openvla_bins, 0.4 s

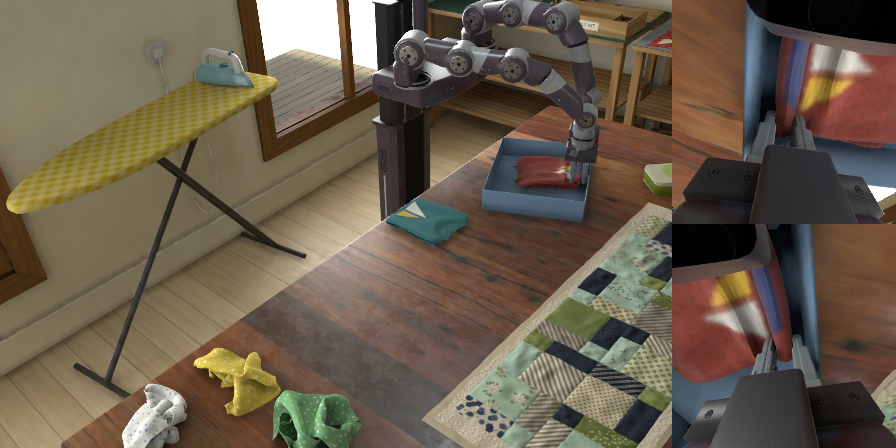R 794 -150 2187, 9 82 56, 93 14 -35, 24. L 838 -221 2290, 8 83 56, -92 -15 35, 24. Base. Camera 1214, -9 -82 -56

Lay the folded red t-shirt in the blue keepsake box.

125 109 116 128 128 128 74 125 109 116 128 128 128 74 128 128 128
